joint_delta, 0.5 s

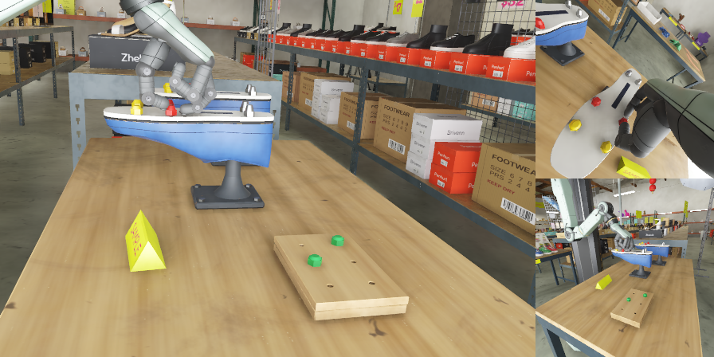R joints -68 -4 124 1 -92 -3, 213 393 160, -4 -14 -99, 31 94 -15, 6, tips 22 39 127, 23 76 131, 8 54 76, -13 52 68. Torso joints 721. Base. Camera 932 64 297, -77 56 -29, 57 82 6

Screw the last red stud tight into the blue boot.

R587566431735394049509t501492500i500500500m500499501r500500500 B500500500
